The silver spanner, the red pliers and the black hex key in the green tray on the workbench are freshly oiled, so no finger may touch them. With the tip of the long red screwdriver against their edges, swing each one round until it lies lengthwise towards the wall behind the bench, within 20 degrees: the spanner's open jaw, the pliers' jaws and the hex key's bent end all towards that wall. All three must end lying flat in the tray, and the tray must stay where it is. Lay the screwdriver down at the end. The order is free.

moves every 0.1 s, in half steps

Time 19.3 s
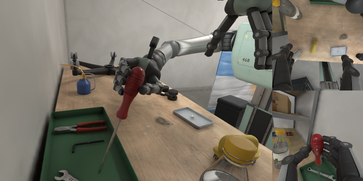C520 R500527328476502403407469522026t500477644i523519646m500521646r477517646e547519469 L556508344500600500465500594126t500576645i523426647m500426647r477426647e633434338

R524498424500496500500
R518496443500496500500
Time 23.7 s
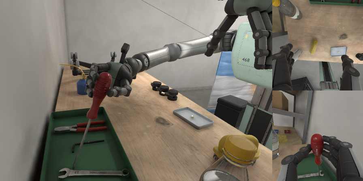C520 R482532337479502402407469519026t500477644i523519646m500521646r477517646e548522468 L556507344500600500465500594126t500576645i523426647m500426647r477426647e633434338

R506496462
R507498465
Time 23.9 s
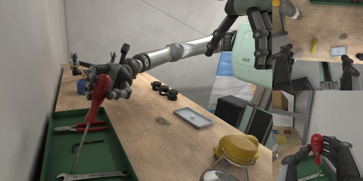C520 R482532333479502402407469519026t500477644i523519646m500521646r477517646e549521463 L556508344500600500465500594126t500576645i523426647m500426647r477426647e633434338

R509498473
R507496484
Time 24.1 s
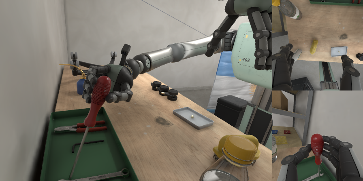C520 R483532330479502402407469519026t500477644i523519646m500521646r477517646e550521459 L557508344500600500465500594126t500576645i523426647m500426647r477426647e633434338

R505486496
R502472504
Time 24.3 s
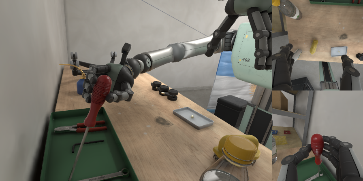C520 R483531329479502402407469519026t500477644i523519646m500521646r477516646e551520457 L557508344500600500465500594126t500576645i523426647m500426647r477426647e633434338

R501454510e491472507
R505442515
